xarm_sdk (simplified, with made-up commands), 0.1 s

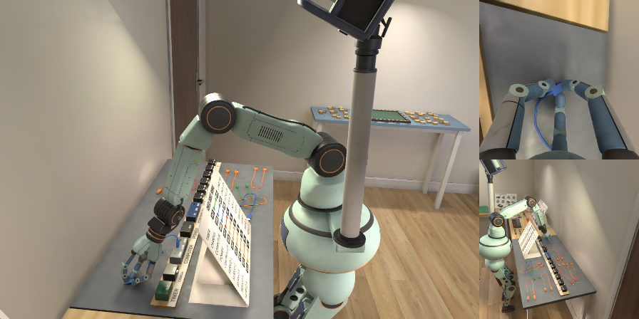R 576 221 18, 43 36 -83, 84 -50 22, 15, tips 0 -16 146, 11 6 147, -14 10 146. Base. Camera 191 1072 843, 6 -91 -41, -100 -8 4
arm.set_servo_cartesian([575.9, 221.1, 18.2, 164.9, -30.9, 67.1])
arm.set_gripper_position(90)
arm.move_thumb(0.0, -16.2, 146.2)
arm.move_index(11.3, 6.5, 146.9)
arm.move_middle(-13.9, 10.3, 146.1)
base.move(0.0, 0.0, 0.0)

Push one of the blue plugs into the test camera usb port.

arm.set_servo_cartesian([576.6, 220.8, 16.0, 164.8, -30.8, 67.1])
arm.set_gripper_position(76)
arm.move_thumb(0.0, -16.9, 146.6)
arm.move_index(6.3, 3.4, 146.9)
arm.move_middle(-15.6, 9.4, 146.4)
